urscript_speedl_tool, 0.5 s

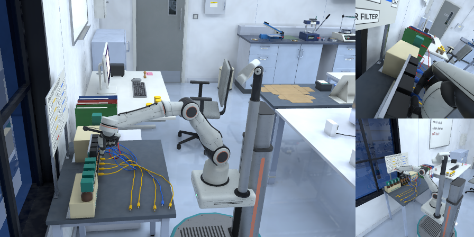R -376 959 1699, -20 98 6, -3 -6 100, 0, tips 25 57 155, 25 83 156, 9 64 89, -14 61 79, -32 59 72. Base. Camera 1109, 2 40 92, 100 -4 0

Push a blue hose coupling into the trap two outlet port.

speedl(in_tool([0.021, -0.003, 0.003, 0.00, 0.00, 0.03]), a=5)
rq_move(255)
set_thumb([-0.009, -0.002, 0.003])
set_index([0.000, 0.000, 0.000])
set_middle([0.000, 0.000, 0.000])
set_ring([0.000, 0.000, 0.000])
set_little([0.000, 0.000, 0.000])
set_base([-0.001, 0.000, -0.001])
